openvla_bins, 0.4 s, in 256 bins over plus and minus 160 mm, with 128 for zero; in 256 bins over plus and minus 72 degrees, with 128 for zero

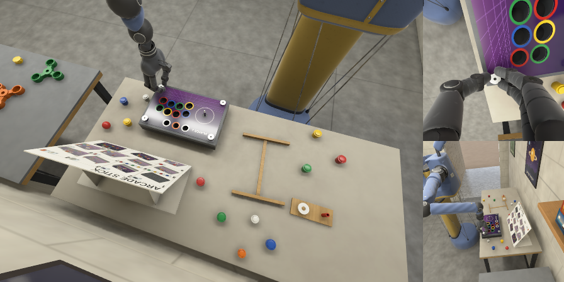R -222 -250 855, 2 39 92, -53 78 -33, 9, tips 0 -16 175, 15 10 176, -15 20 178. Base. Camera 765, -1 -40 -92

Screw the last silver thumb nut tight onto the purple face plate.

129 128 128 128 138 151 0 128 128 128 128 131 130 128 127 128 128 128 128
